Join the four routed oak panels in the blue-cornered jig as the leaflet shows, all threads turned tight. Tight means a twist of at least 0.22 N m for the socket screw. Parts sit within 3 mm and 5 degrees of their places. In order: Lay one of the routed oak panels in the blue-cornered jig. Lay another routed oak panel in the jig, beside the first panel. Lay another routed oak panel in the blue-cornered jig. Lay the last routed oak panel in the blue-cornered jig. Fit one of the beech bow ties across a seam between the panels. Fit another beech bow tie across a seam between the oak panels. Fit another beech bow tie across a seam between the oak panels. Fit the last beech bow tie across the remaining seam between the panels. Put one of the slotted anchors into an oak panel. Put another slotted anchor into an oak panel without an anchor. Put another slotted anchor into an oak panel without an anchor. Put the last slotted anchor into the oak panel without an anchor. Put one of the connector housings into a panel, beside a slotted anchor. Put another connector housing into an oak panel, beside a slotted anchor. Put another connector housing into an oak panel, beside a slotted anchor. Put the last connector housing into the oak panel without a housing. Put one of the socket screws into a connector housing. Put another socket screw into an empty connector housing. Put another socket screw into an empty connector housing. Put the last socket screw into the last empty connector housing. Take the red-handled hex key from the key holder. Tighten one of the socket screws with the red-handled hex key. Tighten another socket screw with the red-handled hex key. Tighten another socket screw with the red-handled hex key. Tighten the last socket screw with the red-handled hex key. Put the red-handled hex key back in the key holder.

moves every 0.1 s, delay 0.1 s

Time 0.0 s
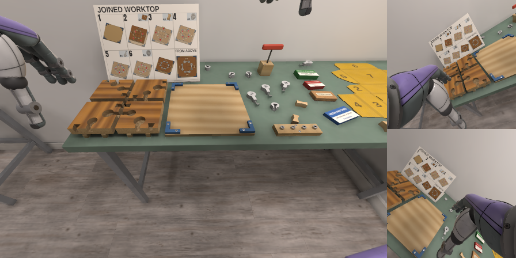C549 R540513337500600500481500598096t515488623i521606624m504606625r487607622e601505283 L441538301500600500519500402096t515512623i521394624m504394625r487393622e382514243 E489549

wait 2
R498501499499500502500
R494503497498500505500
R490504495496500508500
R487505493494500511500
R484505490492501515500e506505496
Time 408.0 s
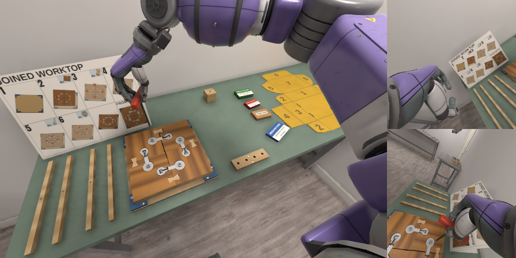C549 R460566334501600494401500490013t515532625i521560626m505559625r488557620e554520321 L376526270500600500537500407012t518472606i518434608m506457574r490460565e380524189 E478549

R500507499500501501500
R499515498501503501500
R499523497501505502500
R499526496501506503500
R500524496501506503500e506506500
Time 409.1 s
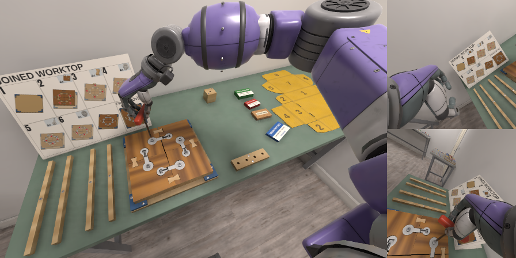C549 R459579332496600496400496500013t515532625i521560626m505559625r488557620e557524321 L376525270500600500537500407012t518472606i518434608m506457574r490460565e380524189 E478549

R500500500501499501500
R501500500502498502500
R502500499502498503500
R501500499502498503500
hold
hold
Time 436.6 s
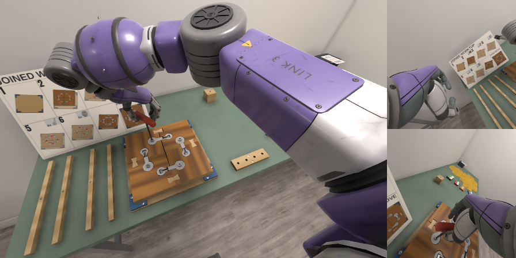C549 R459586338500600500590500544033t515523624i521571626m504571625r488572622e508525313 L376526270500600500537500407012t518472606i518434608m506457574r490460565e380524189 E478549

hold
R499497500500488500500e505489502
R498493499500475500500
R498489498500464500500e521477507
R498486498500456500500e529474508
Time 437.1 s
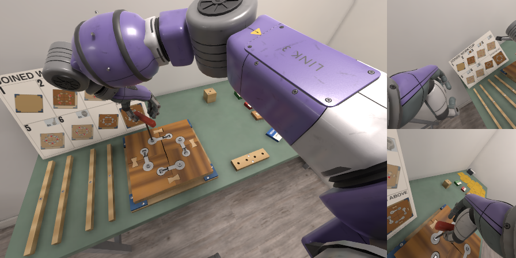C549 R458584337500600500576500565033t515523624i521571626m504571625r488572622e510521313 L376525270500600500537500407012t518472606i518434608m506457574r490460565e380524189 E478549

R498488497500452500500e535482510
R498492496500451500500e541492512
R498496495500451500500e541494510
R499498495499452500500e541496508
R500499495499452500500e545500507
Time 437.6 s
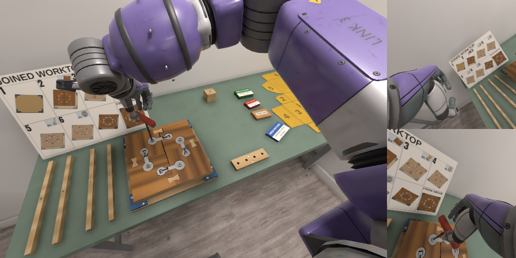C549 R457580336500600500496500600033t515523624i521571626m504571625r488572622e529513319 L376526270500600500537500407012t518472606i518434608m506457574r490460565e380525189 E478549

R502501496499451500500e544504505
R502500497500451501500e540504502
R503501497499451501500
R504501497499456500500
R503500499499460501500
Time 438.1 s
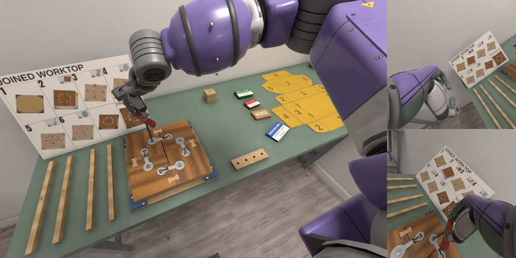C549 R458581333501600500418500558033t515523624i521571626m504571625r488572622e550515321 L376526270500600500537500407012t518472606i518434608m506457574r490460565e380524189 E478549

R503500500499462501500
R503500500500463500500
R503500500500463500500e500532504
R503501500500459500500
R505502501500456500500
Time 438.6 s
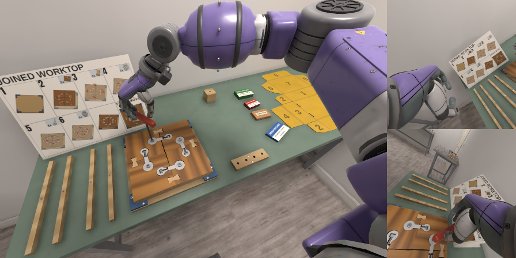C549 R460580333500600500401500490033t515523624i521571626m504571625r488572622e556524321 L376526270500600500537500407012t518472606i518434608m506457574r490460565e380524189 E478549

R504501501500457500500
R503504501500463500500
R501507501500474500500
R500511500501486500500
R501513500501494500500
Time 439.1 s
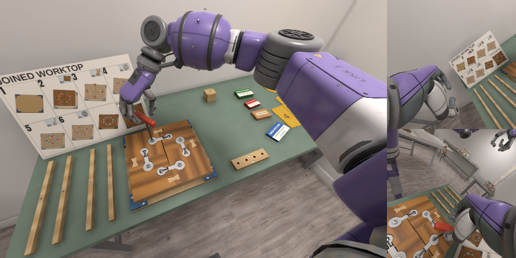C549 R462582333500600499426499432033t515523624i521571626m504571625r488572622e544534322 L376526270500600500537500407012t518472606i518434608m506457574r490460565e380524189 E478549

R501512500
R499508500500512500500
R497505499500529499500e525494500
R497502499500541500500e531487500
R497500499500545500500
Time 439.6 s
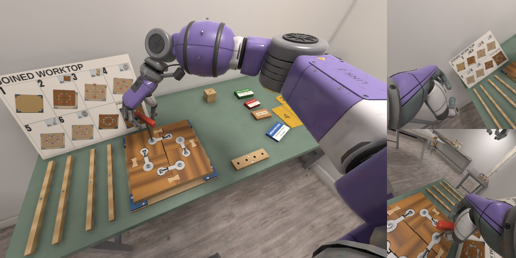C549 R461587333501600500412501452033t515523624i521571626m504571625r488572622e547536322 L376526270500600500537500407012t518472606i518434608m506457574r490460565e380524189 E478549

R496499499500543501500
R495499500500539501500
R496499500500538501500
R497500501500539500500
R497500502500541500500
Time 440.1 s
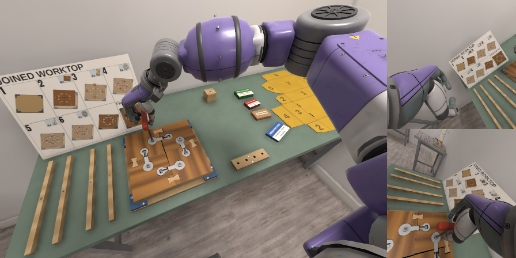C549 R459587333500600500404500527033t515523624i521571626m504571625r488572622e556526321 L376526270500600500537500407012t518472606i518434608m506457574r490460565e380524189 E478549

R496500503500543500500
R496499504500546500500
R497500504500548501500
R498500504500549500500e461501499
R499500505500549500500e457501497
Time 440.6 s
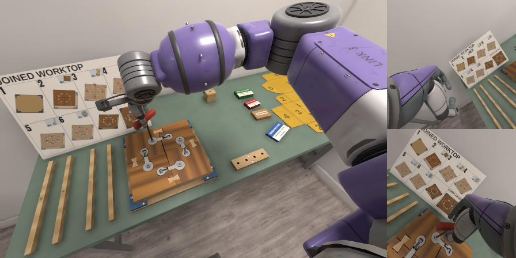C549 R458587334499600499456500590033t515523624i521571626m504571625r488572622e545525322 L376526270500600500537500407012t518472606i518434608m506457574r490460565e380524189 E478549

R499500505500549499500e456503494
R501501504500550499500e456506492
R502500504500549499500e459506490
R503501503500549499500e460500487
R503501503500549499500e461490484
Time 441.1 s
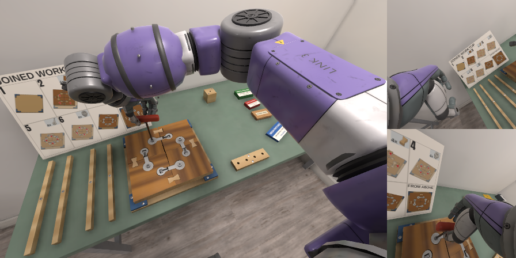C549 R458587337499600500545501589033t515523624i521571626m504571625r488572622e523527319 L376526270500600500537500407012t518472606i518434608m506457574r490460565e380524189 E478549

R503500502500543500500e466488485
R502500502500536500500
R502499501500523500500
R501500500500510500500
hold
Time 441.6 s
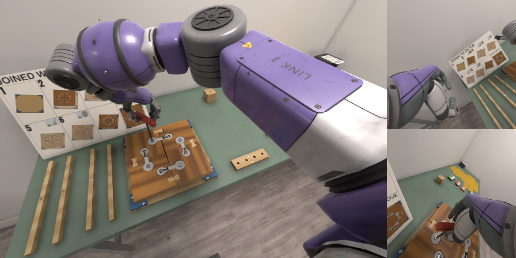C549 R459587338500600500590500544033t515523624i521571626m504571625r488572622e508526313 L376526270500600500537500407012t518472606i518434608m506457574r490460565e380524189 E478549

hold
R499496499500488500500e506491503
R498492498500475500500e513481505
R498488498499463500500e521475507
R497486498499455500500
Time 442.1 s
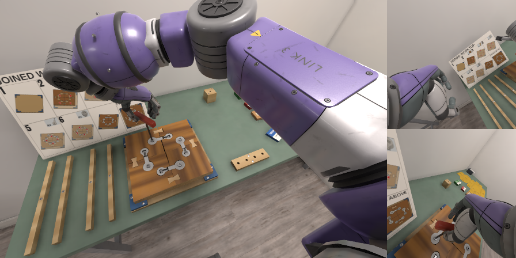C549 R458585337500600500576500565033t515523624i521571626m504571625r488572622e511522314 L376526270500600500537500407012t518472606i518434608m506457574r490460565e380524189 E478549

R497489496500452500500
R498492496500452500500
R499496496500452500500
R499498496500451501500
R500499495499450501500
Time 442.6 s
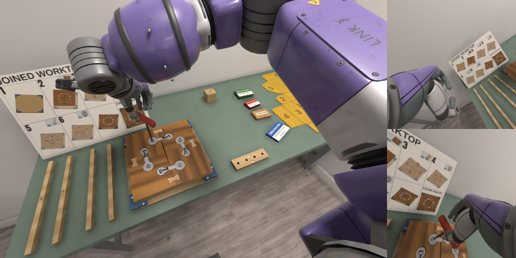C549 R457580336501600500496500600033t515523624i521571626m504571625r488572622e529514319 L376526270500600500537500407012t518472606i518434608m506457574r490460565e380524189 E478549

R501500495499451500500e544504505
R502501496500451500500e540503502
R503501497499453500500e534503500
R503500498499455501500
R503500499499459501500
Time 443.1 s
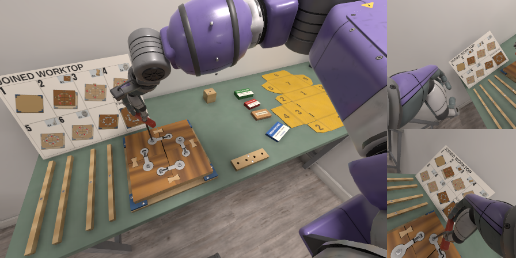C549 R458580333501600500418501558033t515523624i521571626m504571625r488572622e550515321 L376526270500600500537500407012t518472606i518434608m506457574r490460565e380524189 E478549

R504501500499461500500
R503500500499463500500
R503500500500463501500e500534504
R504501500500458500500
R505502501500455500500
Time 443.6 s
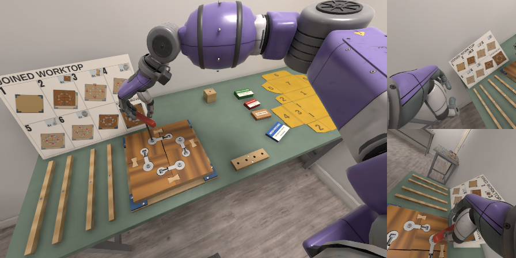C549 R460580332500600500401500489033t515523624i521571626m504571625r488572622e556525321 L376526270500600500537500407012t518472606i518434608m506457574r490460565e380524189 E478549

R503501501500457501500
R503504501500463500500
R502508501500475500500
R501511500500487500500
R500513500501494500500
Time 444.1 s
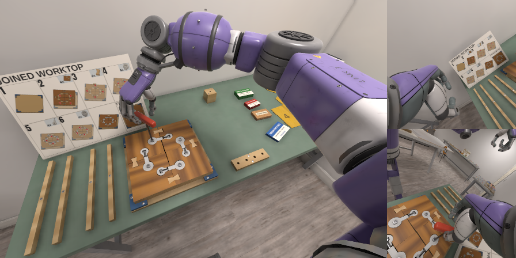C549 R462582333500600499427499432033t515523624i521571626m504571625r488572622e544535322 L376526270500600500537500407012t518472606i518434608m506457574r490460565e380524189 E478549

R500512501501499499500
R499509500500514499500e512499500
R497504499500532500500e528493500
R497501499501541500500e531489500
R497500499500544500500
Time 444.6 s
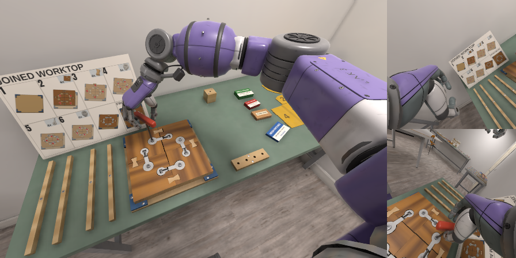C549 R461587333501600500411501454033t515523624i521571626m504571625r488572622e548536322 L376526270500600500537500407012t518472606i518434608m506457574r490460565e380524189 E478549

R496500499500542501500
R496498500500539501500
R496499500500537500500e502474498
R497500501500537500500e494477499
R497500501500538500500
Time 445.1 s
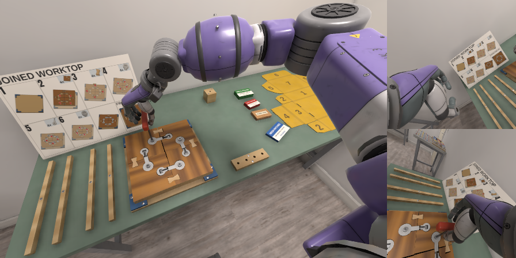C549 R459587333501600500404501527033t515523624i521571626m504571625r488572622e556526322 L376526270500600500537500407012t518472606i518434608m506457574r490460565e380525189 E478549

R497501502500541500500
R496498504500545501500
R496500504500548501500e466498500
R498500505500549500500e461499499
R499500505500550499500e457502497
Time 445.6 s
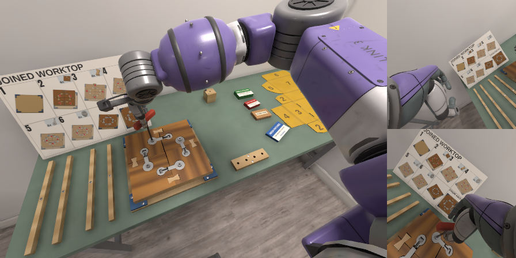C549 R457587334500600499454500589033t515523624i521571626m504571625r488572622e545523322 L376526270500600500537500407012t518472606i518434608m506457574r490460565e380525189 E478549

R500502504500549499500e455503494
R500500504501549499500e457504492
R502500504500550499500e458508490
R503501503499549499500e463509489
R503501503500549499500e464501486
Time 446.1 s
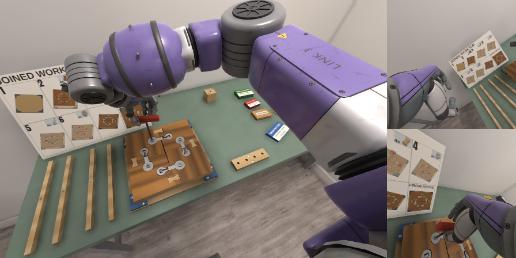C549 R458587337500600500543500590033t515523624i521571626m504571625r488572622e523525319 L376526270500600500537500407012t518472606i518434608m506457574r490460565e380525190 E478549

R503501502500545499500e467495485
R502498502501536500500
R502500501500525500500
R502501500500512500500
R501500500500503500500
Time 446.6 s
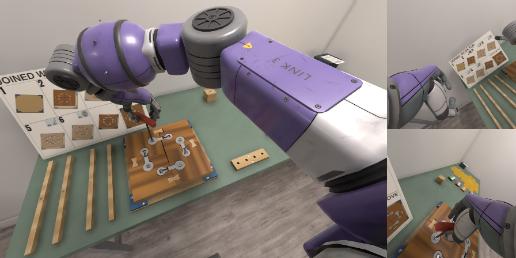C549 R459587338500600500589500545033t515523624i521571626m504571625r488572622e508526313 L376526270500600500537500407012t518472606i518434608m506457574r490460565e380524189 E478549

hold
hold
R497496500500488500500e504489501
R496492500500475500500e512481504
R497488499500463500500e523478508
R497486497500454500500e531477510
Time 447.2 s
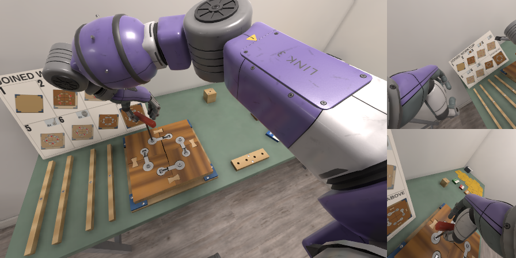C549 R458585338500600500580500560033t515523624i521571626m504571625r488572622e510522313 L376526270500600500537500407012t518472606i518434608m506457574r490460565e380524189 E478549

R497488496500450500500e537483511
R498492496500449500500
R499496496500449501500
R500500495499449500500e545499509
R501500495499449500500e545500506
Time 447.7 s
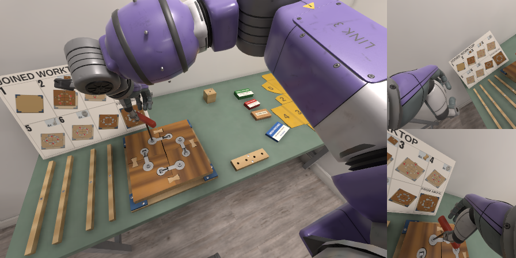C549 R457580336500600500500500600033t515523624i521571626m504571625r488572622e530515319 L376526270500600500537500407012t518472606i518434608m506457574r490460565e380524189 E478549

R502500496499449500500e545503504
R502500496499451501500e540506502
R503501497499452501500e532506500
R503500498500455501500
R503500499500460501500
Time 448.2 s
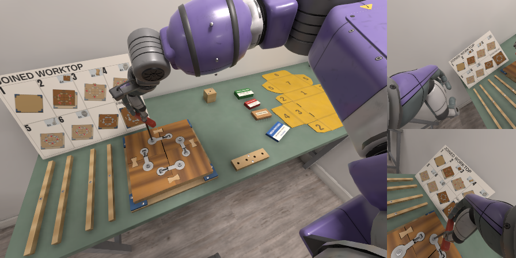C549 R458580333501600500419501558033t515523624i521571626m504571625r488572622e552516321 L376526270500600500537500407012t518472606i518434608m506457574r490460565e380524189 E478549

R503501500499462500500
R503500501499462500500e503527503
R503500500500462500500e496541504
R504501501500459500500
R505501501500453500500
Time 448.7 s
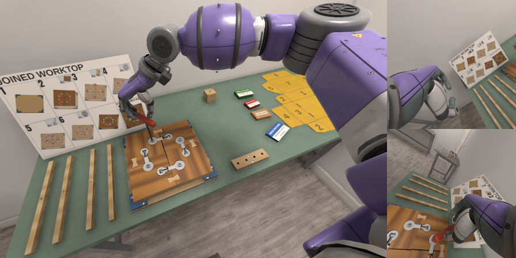C549 R459580332500600500401500489033t515523624i521571626m504571625r488572622e555528322 L376526270500600500537500407012t518472606i518434608m506457574r490460565e380524189 E478549

R504501501500454500500
R502503501500461500500
R502507501501471500500
R501511501501483500500
R501513501500492499500
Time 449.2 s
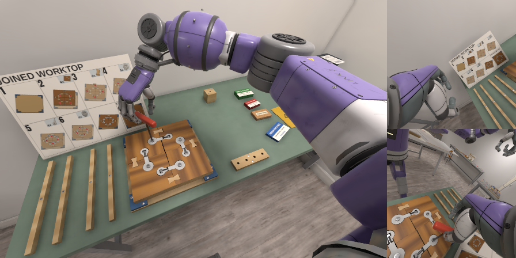C549 R462582333499600500434499424033t515523624i521571626m504571625r488572622e540536322 L376526270500600500537500407012t518472606i518434608m506457574r490460565e380524189 E478549

R501512501
R500509500
hold
R500501500
hold
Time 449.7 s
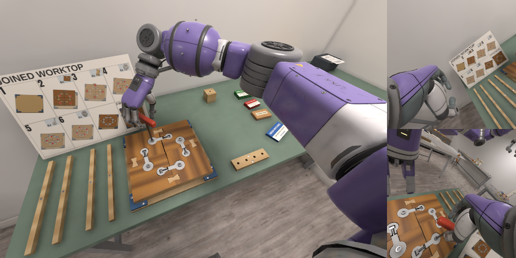C549 R462587333500600500440500420033t515523624i521571626m504571625r488572622e538539322 L376526270500600500537500407012t518472606i518434608m506457574r490460565e380524189 E478549

hold
Rt500505500i500494500m500495500r500495500
hold
Rt500505500i500493500m500495500r500495500
Rt500504500i500493500m500495500r500495500
Rt500504500i500493500m500495500r500495500
Rt500504500i500493499m500495500r500495500
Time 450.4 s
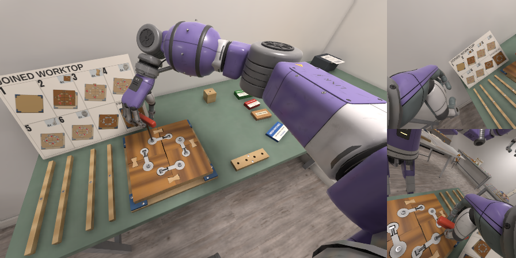C549 R462587333500600500440500420020t515529624i521563626m504565625r488566622e538539322 L376526270500600500537500407012t518472606i518434608m506457574r490460565e380524189 E478549

Rt500499500i500498499m500495500r500495500
Rm500495500r500495500
Rt500509497i499495498m500499499r500492500
Rt502527491i499486495m500496497
Rt504540482i499478491m501492496r500494498
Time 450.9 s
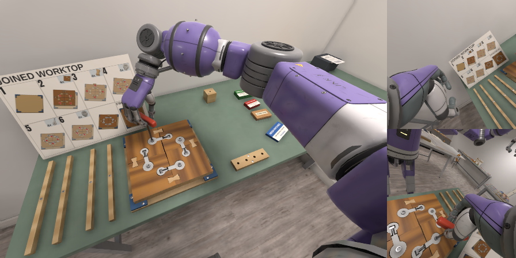C549 R462587333500600500440500420016t515528625i521558625m504559625r488558622e538539322 L376526270500600500537500407012t518472606i518434608m506457574r490460565e380524189 E478549

Rt505542478i499475488m501490495r501492496
Rt504540479i501473487
Ri504471486r501496498
hold
Rt502539479i500471486
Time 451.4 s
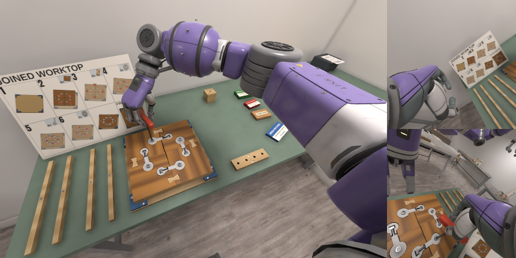C549 R462587333500600499440500420011t518533624i519560626m505558624r488554621e538539322 L376526270500600500537500407012t518472606i518434608m506457574r490460565e380524189 E478549

hold
hold
R499501500501506500500
R499501499501518500500t501540479i498472486m500491496
R498502499500530500500e530497502
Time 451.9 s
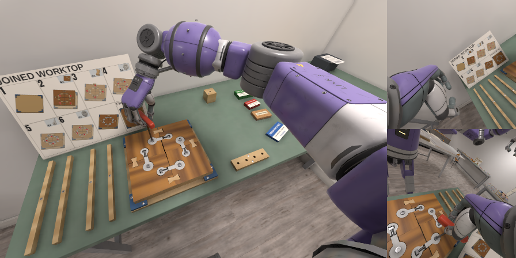C549 R461587333500600500437500422012t517532624i521559626m505558624r488555622e539539322 L376526270500600500537500407012t518472606i518434608m506457574r490460565e380524189 E478549

R497502499500541500500
R497502499500545500500
R497502499500545500500
R497502500500539500500
R497502500500533501500i498475488e508484499
